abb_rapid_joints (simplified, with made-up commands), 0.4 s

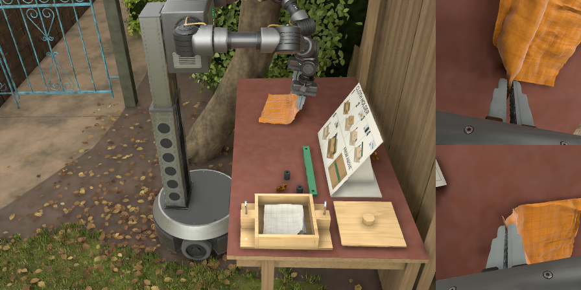R joints 91 2 -123 74 -61 18 73, 528 -73 903, -15 0 -99, -99 -2 15, 2. L joints 93 15 -124 84 -60 14 71, 523 170 904, -16 0 -99, -99 -2 16, 7. Torso joints 826. Base. Camera 359 -1811 1968, -10 80 -59, 99 9 -5
T_ROB_R: MoveAbsJ [91.0,1.6,-122.9,74.4,-60.6,17.9,73.4], v10, fine, tool0;
T_ROB_R: g_MoveTo 2.0;
T_ROB_L: MoveAbsJ [92.5,14.8,-124.1,83.8,-59.9,14.4,70.7], v10, fine, tool0;
T_ROB_L: g_MoveTo 6.6;
Set_torso [825.9];
Set_base [0.0,0.0,0.0];

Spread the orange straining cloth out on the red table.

T_ROB_R: MoveAbsJ [87.5,-2.0,-126.2,62.8,-58.5,19.7,67.8], v150, fine, tool0;
T_ROB_R: g_MoveTo 3.1;
T_ROB_L: MoveAbsJ [89.1,11.7,-126.0,73.7,-57.8,14.8,65.7], v150, fine, tool0;
T_ROB_L: g_MoveTo 6.9;
Set_base [0.1,0.0,0.0];
